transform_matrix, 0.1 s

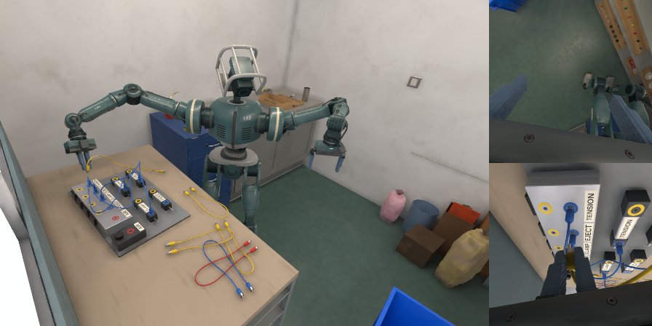R 405 -625 146, 45 35 -82, -81 54 -22, 12. L 381 412 242, 0 0 -100, 0 -100 0, 110. Base. Camera 1342 61 817, -85 1 -52, -4 100 8
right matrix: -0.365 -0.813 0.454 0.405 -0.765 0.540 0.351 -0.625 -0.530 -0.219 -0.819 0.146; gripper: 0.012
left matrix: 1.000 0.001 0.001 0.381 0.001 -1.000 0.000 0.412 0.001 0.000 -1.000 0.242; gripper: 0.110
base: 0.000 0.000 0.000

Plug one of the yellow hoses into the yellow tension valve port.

right matrix: -0.602 -0.636 0.483 0.431 -0.571 0.765 0.296 -0.648 -0.558 -0.098 -0.824 0.129; gripper: 0.000
